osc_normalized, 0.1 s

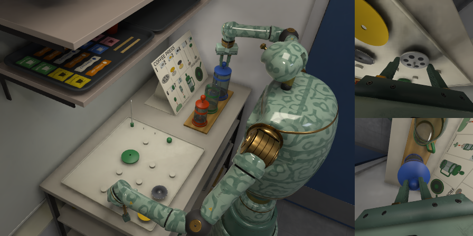R 418 -484 234, 0 -4 -100, 85 53 -2, 25. L 485 396 33, 26 -43 -87, 86 51 1, 72. Base. Camera 4 1010 1165, 31 -68 -66, -89 -46 6

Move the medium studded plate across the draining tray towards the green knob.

[0.002, 0.000, -0.003, 0.000, 0.000, 0.000, 0.72, 0.000, 0.000, 0.000, 0.000, 0.000, 0.000, -0.25, 0.000, 0.000, 0.000]
